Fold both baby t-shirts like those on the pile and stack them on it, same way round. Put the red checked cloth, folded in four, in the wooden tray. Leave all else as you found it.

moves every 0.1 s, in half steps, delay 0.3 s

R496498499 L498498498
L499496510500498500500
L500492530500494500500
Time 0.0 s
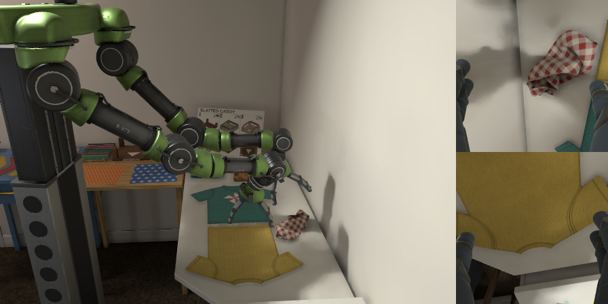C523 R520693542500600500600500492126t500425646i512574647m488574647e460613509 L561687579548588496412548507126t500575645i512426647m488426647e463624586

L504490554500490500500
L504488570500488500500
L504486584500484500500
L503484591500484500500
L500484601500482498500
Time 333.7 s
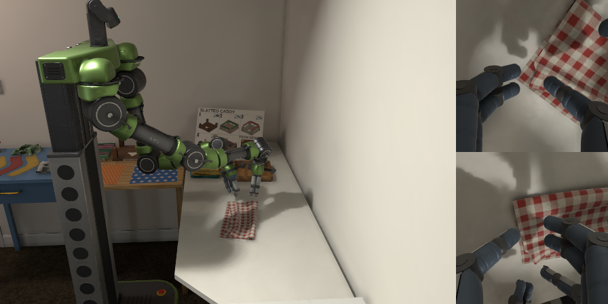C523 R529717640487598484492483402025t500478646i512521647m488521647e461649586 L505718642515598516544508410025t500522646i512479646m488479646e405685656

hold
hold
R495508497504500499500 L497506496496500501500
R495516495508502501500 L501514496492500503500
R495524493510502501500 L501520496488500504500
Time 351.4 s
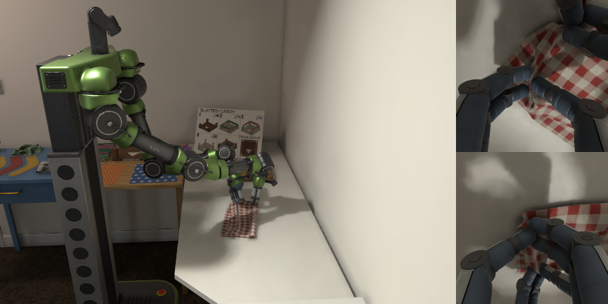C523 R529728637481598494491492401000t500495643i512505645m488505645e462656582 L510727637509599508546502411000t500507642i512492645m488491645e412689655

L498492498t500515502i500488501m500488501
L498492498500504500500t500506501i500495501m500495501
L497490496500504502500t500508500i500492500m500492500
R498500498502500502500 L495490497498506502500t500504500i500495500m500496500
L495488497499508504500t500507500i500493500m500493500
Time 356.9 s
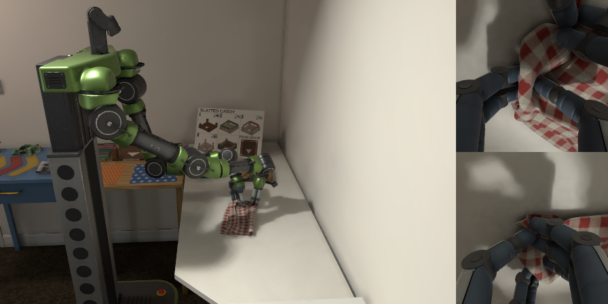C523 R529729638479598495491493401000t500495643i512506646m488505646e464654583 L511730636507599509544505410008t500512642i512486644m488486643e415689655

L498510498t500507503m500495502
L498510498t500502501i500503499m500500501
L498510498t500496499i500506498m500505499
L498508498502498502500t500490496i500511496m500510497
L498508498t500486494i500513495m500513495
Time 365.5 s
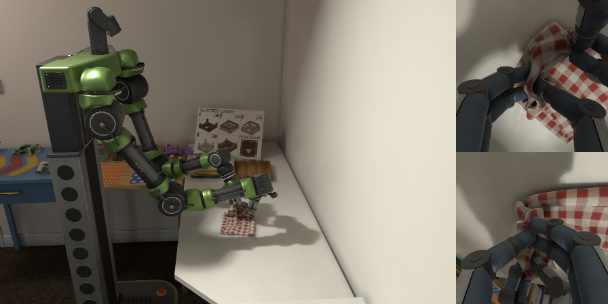C523 R524716605481592535483532407000t500495643i512506646m488505646e446678555 L508717610516596524550513414000t500505641i512493644m488494644e415688646

R493504465504502499500 L492506473
R493506463506502497500 L494508471504496499500
R493508463506502497500 L494508471
R493510465506500499500 L494510473
R493510467506500499500 L494512473502498500500
R493514467506500499500 L494514473504498499500
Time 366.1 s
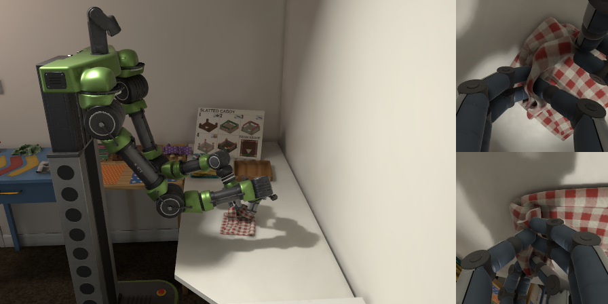C523 R523716601481591537482534408000t500495643i512506646m488505646e445679553 L507718606515596525551514415000t500505641i512493644m488494644e416687645

R494518469506502499500 L494514471504498499500
R494520469506502501500 L492516471504498499500
R494520471506502501500 L492516473504496499500
R494518475506500501500 L495516477
R495516479504500499500 L495514480
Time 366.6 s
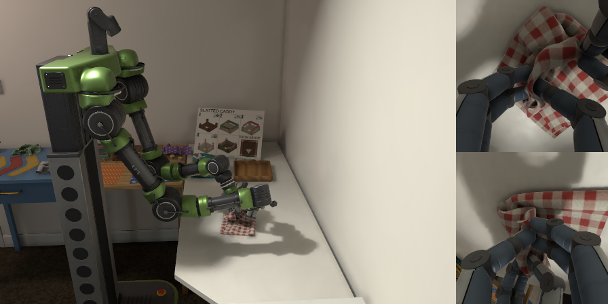C523 R522719594482589541482538409000t500495643i512506646m488505646e443680550 L506721600515595528552516416000t500505641i512493644m488494644e416687642

R495514482 L496512484
R496512484 L496510486
R496508486 L496508488
R497508490 L497508490
R497506492 L497506492
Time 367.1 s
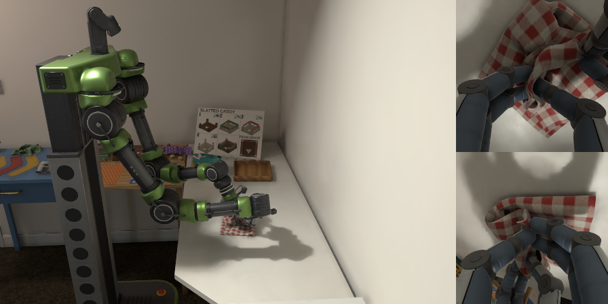C523 R521723589482588544481541411000t500495643i512506646m488505646e441681547 L505724596515594530554518417000t500505641i512493644m488494644e417686640

hold
hold
R498500500
hold
hold
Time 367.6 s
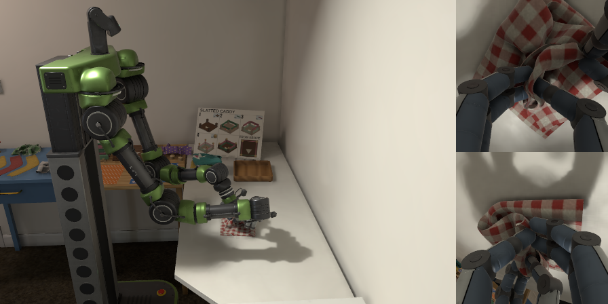C523 R521725586482588544481541411000t500495643i512506646m488505646e441681547 L505726593515594530554518417000t500505641i512493644m488494644e417686639

hold
hold
R498498502
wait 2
R498498500496500501500t500507497i500492497m500493497 L500498498498502498500t500485493i500512495m500512495
R499498496494498499500t500501499i500498498m500498498 L501498496496502499500t500487494i500511496m500510496
R499498494490498499500t500493502i500505500m500505500 L501498494492504499500t500492497i500507498m500506498
R497500492490498499500t500492502i500506500m500507500 L501498492492504499500t500504501i500498500m500497501
R497500492490498499500t500488503i500510501m500511501 L501498492492504499500t500512503i500492501m500491502
R497500492490498497500t500493501i500506501m500507501 L501498492492504499500t500512504i500492502m500491502
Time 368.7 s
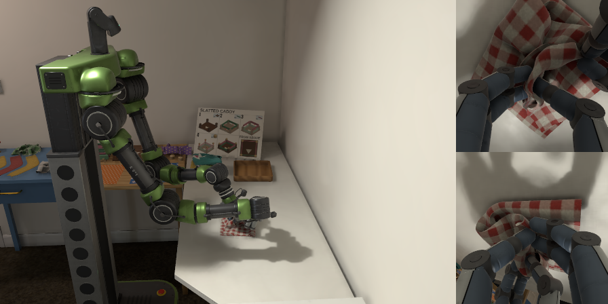C523 R521725586482589542482539410000t500495643i512506646m488506646e441681547 L505726593515595529553516417000t500505642i512492645m488493644e417686639

R497498492488498498500t500494501i500506501m500506501 L501498492490504501500t500514503i500489502m500489502
R497498492488498500500t500496500i500504500m500504500 L501498494490504501500t500507501i500494501m500494501
R497500492488498500500t500496500i500505500m500505500 L501498494492504499500t500507500i500493500m500493500
R497500492490498499500m500503500 L501498494492504499500t500503500i500496500m500496500
R497500492490498499500t500496500i500505500m500504500 L501498492492506499500t500505500i500494500m500494500
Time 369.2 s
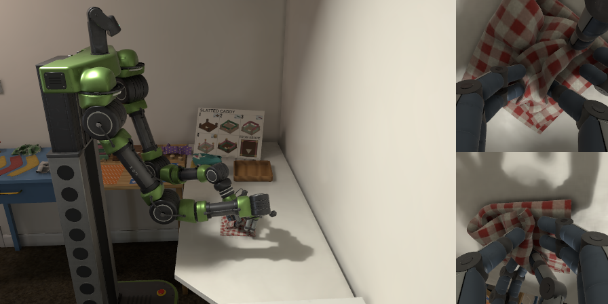C523 R521725584482592535483532407015t500483646i512515647m488516647e441681547 L506726591516596522550511414018t500519646i512483646m488483646e417686640

R497500492490498499500i500503500m500503500 L501498494492506499500
R497498494 L501498496t500503500
L500498498496502501500
L498498498498500500500
hold
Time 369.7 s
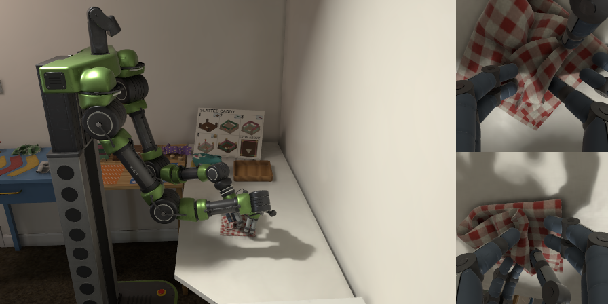C523 R521725582482594528485526405026t500478646i512521647m488521647e442681548 L506725589517597516547506412032t500525646i512476647m488476647e417687641

L498498500
hold
R498500500496500499500 L498500500498502500500
R498500500490498499500 L498500498494502501500
R498502498484498498500 L495500497490504501500
R497500496482498499500 L495500495486506502500
R499500494482498499500 L495500493486506502500
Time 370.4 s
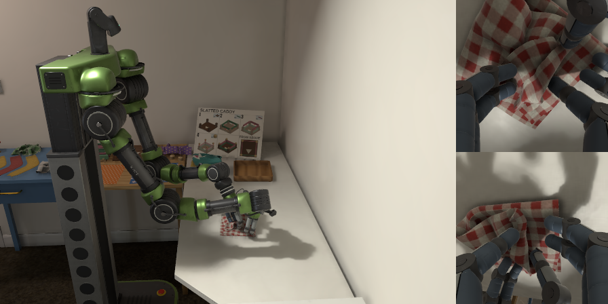C523 R521725582482595526485524404027t500477646i512522647m488522647e442681548 L507725589517598515547505412034t500526646i512475647m488475647e417687641

R499500494482496499500 L495502491486506502500
R499500492484496498500 L494500487486506502500
R497502490486498500500 L494500485486506502500
R496502488488498500500 L494500483486506502500
R498500486 L491500481488506500500
